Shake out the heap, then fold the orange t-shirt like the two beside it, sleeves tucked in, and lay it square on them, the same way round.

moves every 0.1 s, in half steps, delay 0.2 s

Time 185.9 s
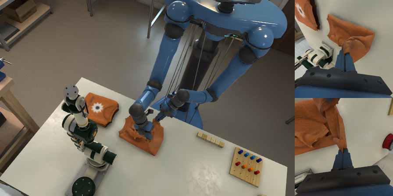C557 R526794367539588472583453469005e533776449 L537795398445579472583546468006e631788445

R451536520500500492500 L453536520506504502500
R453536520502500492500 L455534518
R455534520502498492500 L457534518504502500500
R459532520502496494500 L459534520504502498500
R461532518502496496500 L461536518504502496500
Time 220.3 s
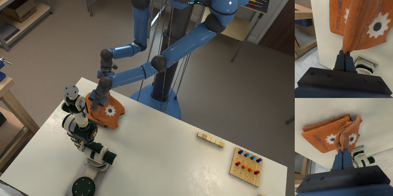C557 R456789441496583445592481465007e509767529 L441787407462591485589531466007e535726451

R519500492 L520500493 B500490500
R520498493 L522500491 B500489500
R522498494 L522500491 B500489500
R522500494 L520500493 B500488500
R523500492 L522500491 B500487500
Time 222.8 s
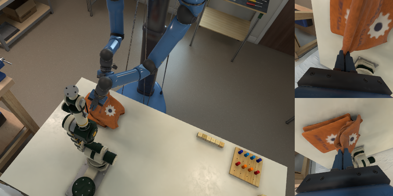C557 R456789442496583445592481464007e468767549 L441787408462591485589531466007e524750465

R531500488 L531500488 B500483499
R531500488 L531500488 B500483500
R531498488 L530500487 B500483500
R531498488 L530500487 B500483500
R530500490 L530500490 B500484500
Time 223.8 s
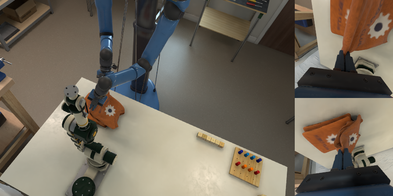C557 R455789442496583445591481464007e449768549 L440787408462591485589531466007e516755472

R527500490 L526500489 B500486500
R526498489 L527498490 B500486500
R524498491 L524498491 B500487500
R523500492 L522500491 B500487500
R523500492 L522500491 B500488500
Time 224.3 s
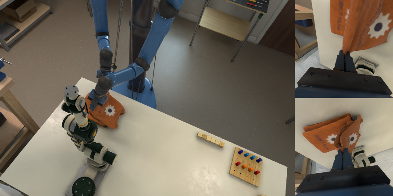C557 R455789442496583445591481464007e442768547 L440787408462591485589531466007e513756474

R522498491 L522500491 B500488500
R522498491 L522498491 B500489500
R520500493 L520500493 B500489500
R519500494 L519500494 B500490500
R516498495 L518500493 B500491500
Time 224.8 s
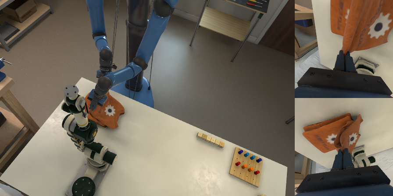C557 R455789442496583445591481464007e437768546 L440787408462591485589531466007e509757477

R516498495 L515498494 B500492500
R516500495 L515500494 B500492500
R514500495 L514500495 B500492500
R512498497 L512500497 B500493500
R511498498 L510498497 B500494500
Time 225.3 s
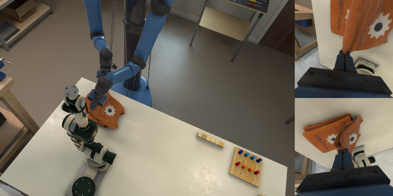C557 R455789442496583445592481464007e433767545 L440787408462591485589531466007e507758478

R510500497 L510498497 B500495500
R510500497 L508500496 B500495500
R508498496 L508500496 B500496500
R504498498 L507498498 B500497500
R503500500 L504498498
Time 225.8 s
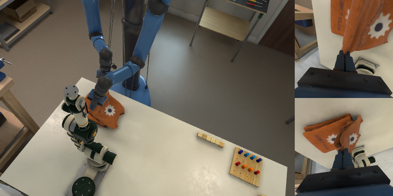C557 R455789442496583445592481465007e431767545 L440787408462591485589531466007e505758480

R504500501 L503500500 B500498500
hold
hold
hold
hold
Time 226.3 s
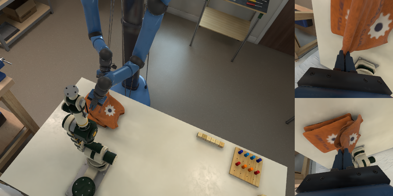C557 R455789442496583445591481464007e430767544 L440787408462591485589531466007e504758480

hold
R493500502 L492500504498500499500
R484500505498500499500 L484502505
R480500507 L478502506500500497500
R480502507500500497500 L477502508498500496500
R480504507500500497500 L477504508498500496500
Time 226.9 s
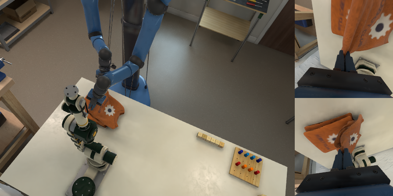C557 R454789442496583445592481465007e429767546 L438787409463592485589530466007e503758480

R477504508 L478506506498500496500
R480504507498500499500 L478506506498500496500
R480506507498500496500 L477506508498500496500
R478508509 L477508508498500493500
R476508509500500497500 L477510508498500493500
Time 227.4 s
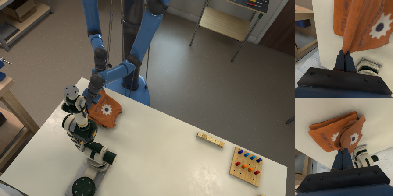C557 R447790444498583444591479465007e428768550 L432789411467593483590526465007e500757480

R476510509 L477512508498500493500
R477512508501500498500 L477514508499500492500
R478514506500498497500 L477514508499500492500
R477516508500500497500 L480514507498500493500
R478516509500500497500 L480516507498500493500
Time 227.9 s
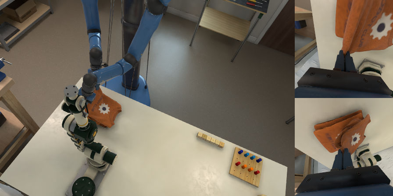C557 R441793447500583444591476465006e426768554 L425792413474595482592519465007e494755480

R481514508 L480516507496500492500
R482516507500500497500 L482516507496500492500
R485518506 L485518506498500493500
R486516505501500498500 L484518505498500493500
R486516505500500497500 L485518504496500492500
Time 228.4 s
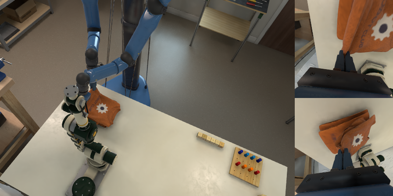C557 R435797448503583444590474466006e426768559 L420797415481596479593511465007e490752480

R486516505500500497500 L486518505496500492500
R488516506500500497500 L488518506498500493500
R489518504501500498500 L489516504498500493500
R492516504501500498500 L492516504498500493500
R496508502
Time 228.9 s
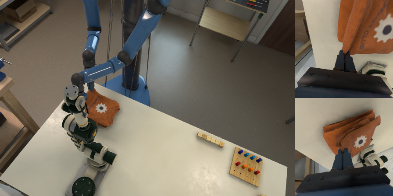C557 R431802450505583444589472466006e426767561 L416802416488597477593503464007e485750480

L497502500
hold
hold
hold
R495504504500500497500 L496506502498500499500
R489512504 L492512504498500496500
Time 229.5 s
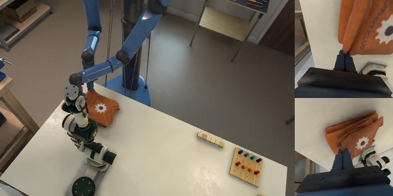C557 R430804450505583444589471465006e427767562 L414804417491597476593500464007e483749480

R488516506500498497500 L489516504498500493500
R488516506500498497500 L489518504498500493500
R488516506501500496500 L489518504496500495500
R490518507501500496500 L491518506496500495500
R492520507 L491522506498500493500
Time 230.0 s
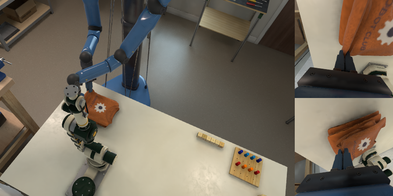C557 R428807451507583444589469466006e427767563 L413807417494597475593496464007e480747479

R492520504501498496500 L492522504498500493500
R492522504 L492522504499500494500
R492522504501500496500 L493522502499500494500
R494520505502500494500 L494522501499500494500
R495520504501498496500 L496522502499500494500
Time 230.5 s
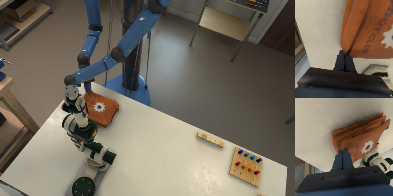C557 R425813452511583445588466467007e428767564 L410814419500596473593490465007e475742479

R496520502501498496500 L498522503499500494500
R498520503 L500520503
R498516503 L502516501500500497500
R498514503503500500500
hold
